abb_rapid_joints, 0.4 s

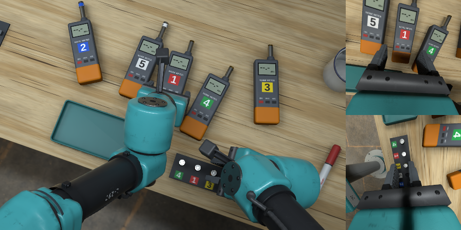R joints -16 33 111 15 29 -76, 560 -73 92, 10 49 -87, 98 -20 0, 25. L joints -16 44 109 -89 20 84, 711 48 72, 50 -9 -86, -18 -98 0, 70. Camera 491 11 920, 21 2 -98, 11 -99 0
T_ROB_R: MoveAbsJ [-16.0,32.7,111.3,15.3,28.8,-76.5], vmax, fine, tool0;
T_ROB_R: g_MoveTo 25.0;
T_ROB_L: MoveAbsJ [-15.6,43.7,109.4,-88.7,19.7,84.2], vmax, fine, tool0;
T_ROB_L: g_MoveTo 69.7;

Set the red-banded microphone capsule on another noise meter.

T_ROB_L: MoveAbsJ [-14.4,46.3,107.4,-91.8,19.1,86.2], vmax, fine, tool0;
